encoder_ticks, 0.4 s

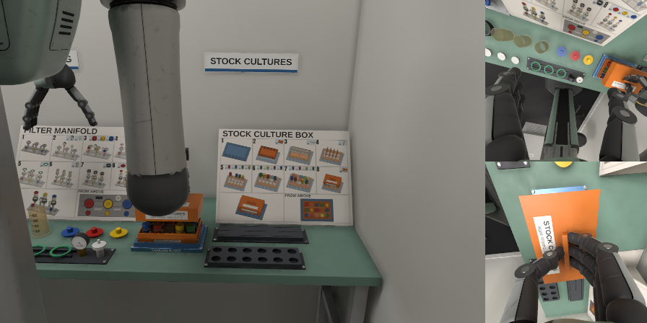R joints -10 1 1 114 -1 -100 12, 416 -250 141, 7 -2 -100, 98 -21 7, 3, tips 0 -11 145, 23 10 147, 0 10 146, -23 10 147. L joints 100 12 -106 99 -75 7 -94, 486 14 334, 0 0 -100, 0 -100 0, 126, tips 0 76 145, 23 -74 147, 0 -74 147, -23 -74 147. Torso joints 931. Base. Camera -487 -270 529, 93 -18 -32, -19 -98 1
1933,2059,2058,3346,2041,914,2185,3,0,-11,145,23,10,147,0,10,146,-23,10,147,3180,2188,842,3169,1196,2129,977,126,0,76,145,23,-74,147,0,-74,147,-23,-74,147,931,0,0,2048

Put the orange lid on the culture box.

1935,2057,2055,3344,2042,914,2186,0,0,3,139,23,3,144,0,5,144,-23,3,144,3180,2188,842,3169,1196,2129,977,126,0,76,145,23,-74,147,0,-74,147,-23,-74,147,931,0,0,2048
